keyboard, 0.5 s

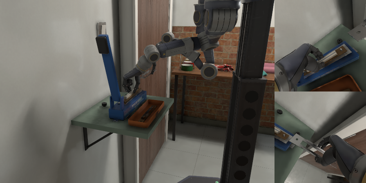R 65 340 1411, 0 100 0, -93 0 37, 32, tips 15 22 124, 24 70 125, 6 70 125, -10 43 56, -22 42 51. L -31 389 1192, 0 100 1, 93 0 -37, 9, tips 15 -34 123, 24 -58 125, 6 -59 124, -10 -43 56, -22 -42 51. Base. Camera 477, 0 31 95, 100 1 0

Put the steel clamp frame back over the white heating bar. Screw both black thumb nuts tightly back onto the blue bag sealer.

R> x15 L> a2 f5 w2 x9
